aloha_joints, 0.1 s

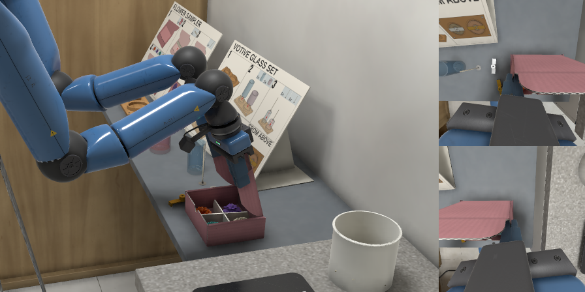R joints -17 16 97 -2 -94 -2, 572 -73 153, 32 6 -95, 31 -95 5, 1. L joints -20 13 101 -8 -97 15, 550 82 153, 32 4 -95, -3 -100 -5, 1. Torso joints 800. Base. Camera 220 -1407 848, 20 89 -41, 98 -20 5
[-0.344, 0.225, 1.764, -0.146, -1.690, 0.266, 0.01, -0.300, 0.272, 1.700, -0.040, -1.642, -0.036, 0.01, 0.800, 0.000, 0.000, 0.000]

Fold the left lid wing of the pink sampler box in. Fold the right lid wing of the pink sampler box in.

[-0.386, 0.163, 1.807, -0.202, -1.606, 0.423, 0.00, -0.320, 0.197, 1.763, -0.062, -1.547, 0.103, 0.00, 0.800, 0.000, 0.000, 0.000]
